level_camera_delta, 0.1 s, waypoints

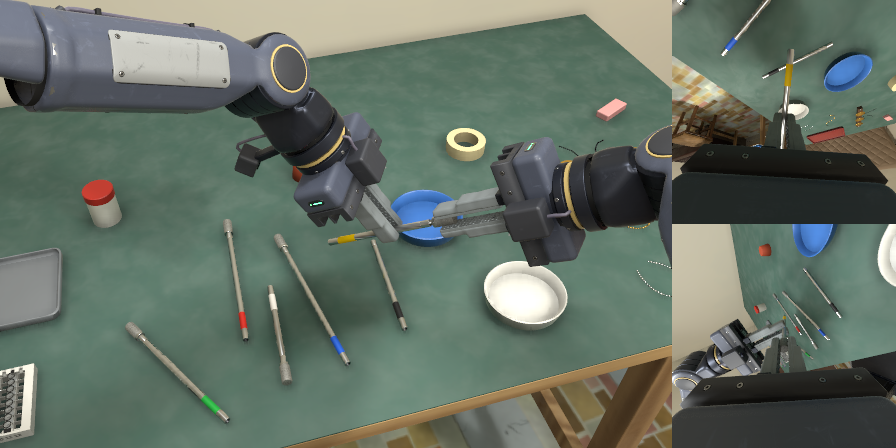R 109 482 493, -78 53 33, 40 83 -39, 11. L 46 516 519, 54 84 -4, 30 -15 94, 7. Camera 655, -1 70 71, 100 2 0

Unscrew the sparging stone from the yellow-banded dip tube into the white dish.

R500500500499500501508 L498501501501501501493
